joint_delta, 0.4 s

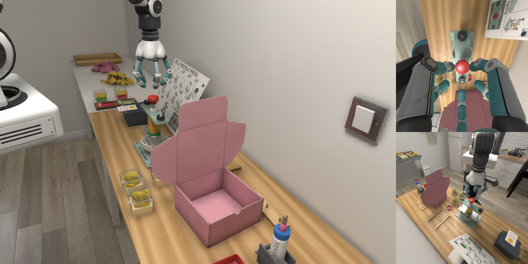R joints -14 25 107 1 48 84, 559 124 300, 1 1 -100, 32 -95 -1, 56, tips 0 -36 145, 34 -11 146, 21 29 146, -21 29 145, -34 -11 146. Torso joints 822. Base. Camera 1 -688 606, 62 63 -46, 72 -69 3

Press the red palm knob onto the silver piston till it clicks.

R500445511499546501507t500498501i503499501m502503501r498503501l497499501 B500500500
